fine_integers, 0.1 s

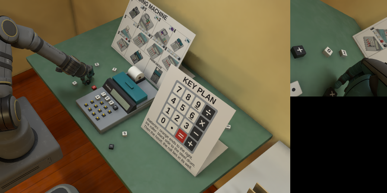R 467 246 18, 0 0 -100, 89 46 0, 15, tips 13 20 104, 13 59 105, 6 37 63. Base. Camera 20 -746 1101, 41 52 -75, 79 -61 1
46662,24552,1770,-16370,-26806,24,1542,1270,1984,10445,1309,5891,10527,553,3681,6254,0,0,0

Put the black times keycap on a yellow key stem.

46714,24604,1520,-16375,-26808,9,826,1271,2456,10444,1308,5414,10528,569,3686,6182,-15,17,1
